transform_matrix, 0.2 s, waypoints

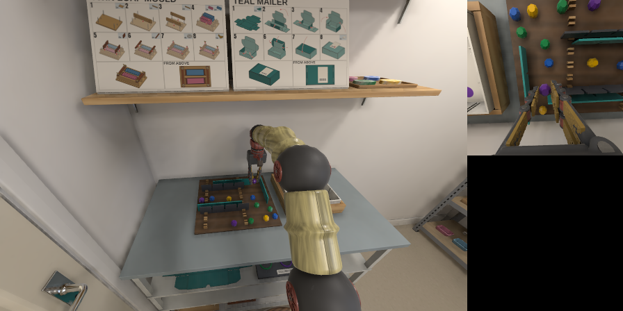R 660 -155 100, 0 1 -100, 21 98 1, 26. Base. Camera 62 163 706, 79 -26 -56, -31 -95 0
matrix: -0.978 0.207 -0.004 0.660 0.207 0.978 0.008 -0.155 0.005 0.007 -1.000 0.100; gripper: 0.026
base: 0.000 0.000 0.000

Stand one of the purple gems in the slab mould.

matrix: -0.978 0.208 -0.004 0.655 0.208 0.978 0.008 -0.200 0.005 0.007 -1.000 0.120; gripper: 0.019
